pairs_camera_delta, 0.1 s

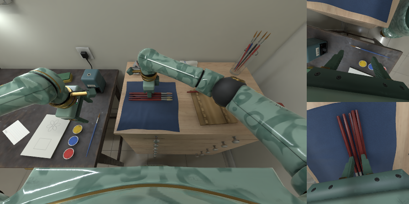R -20 -46 599, -1 54 84, 0 -84 54, 21. L -279 37 479, 0 37 93, 0 93 -37, 79. Base. Head 0 58. Camera 1339, 0 -53 -85

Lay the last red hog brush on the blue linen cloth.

R: position x=+0 y=+0 z=+0 | L: position x=+0 y=+0 z=+0 | base forward=+0 left=+0 turn_left=+0.0
